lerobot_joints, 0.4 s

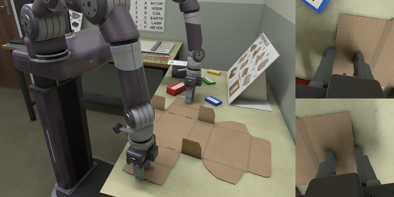R joints 13 54 29 83 22 17 -34, 436 -253 15, -1 11 -99, 0 -99 -11, 37. L joints 14 55 28 84 24 16 -37, 435 255 15, 0 -12 -99, 0 -99 12, 37. Torso joints 792. Base. Camera 660 -697 549, -37 79 -49, 90 43 1
{"right_j1.pos": 13.1, "right_j2.pos": 54.2, "right_j3.pos": 29.1, "right_j4.pos": 83.0, "right_j5.pos": 21.8, "right_j6.pos": 16.6, "right_j7.pos": -34.2, "right_grip.pos": 39, "left_j1.pos": 13.8, "left_j2.pos": 55.0, "left_j3.pos": 27.6, "left_j4.pos": 84.5, "left_j5.pos": 24.1, "left_j6.pos": 16.0, "left_j7.pos": -37.3, "left_grip.pos": 39, "t1.pos": 792.4, "forward.pos": 0.0, "left.pos": 0.0, "turn_left.pos": 0.0}

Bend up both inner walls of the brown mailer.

{"right_j1.pos": 13.1, "right_j2.pos": 50.5, "right_j3.pos": 30.4, "right_j4.pos": 84.5, "right_j5.pos": 26.0, "right_j6.pos": 18.6, "right_j7.pos": -38.2, "right_grip.pos": 38, "left_j1.pos": 13.7, "left_j2.pos": 50.9, "left_j3.pos": 28.7, "left_j4.pos": 86.4, "left_j5.pos": 27.4, "left_j6.pos": 17.7, "left_j7.pos": -40.3, "left_grip.pos": 38, "t1.pos": 792.1, "forward.pos": 0.1, "left.pos": 0.1, "turn_left.pos": 0.0}
